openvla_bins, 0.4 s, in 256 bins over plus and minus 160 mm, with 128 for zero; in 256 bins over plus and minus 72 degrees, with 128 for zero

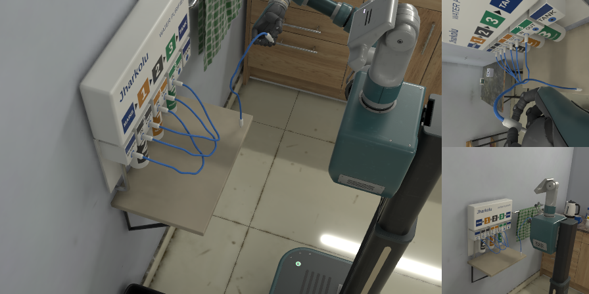R 144 -301 1579, 21 73 -65, -77 54 35, 2, tips 20 34 106, 22 57 108, 7 46 62, -10 43 56, -22 42 51. Camera 1436, 1 -60 -80

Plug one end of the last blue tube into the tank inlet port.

110 138 148 134 141 130 1 128 128 128 128 128 128 128 128 128 128 128 128 128 128 128
